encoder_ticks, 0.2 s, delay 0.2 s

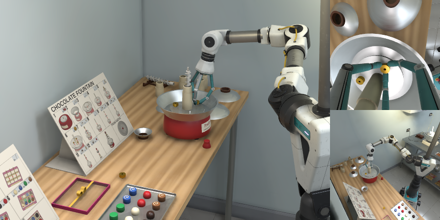R joints 61 129 -69 93 -64 71 31, 256 -698 127, 20 -2 -98, -41 91 -10, 20, tips 0 -15 198, 15 5 198, -15 11 198. Torso joints 270. Base. Camera 830 1404 1078, -18 -89 -42, -98 20 0
2740,3512,1261,3107,1322,2852,2398,20,0,-15,198,15,5,198,-15,11,198,270,0,0,2048

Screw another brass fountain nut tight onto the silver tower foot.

2800,3419,1264,2975,1326,3021,1776,23,0,-16,198,15,6,198,-15,12,198,271,0,0,2048
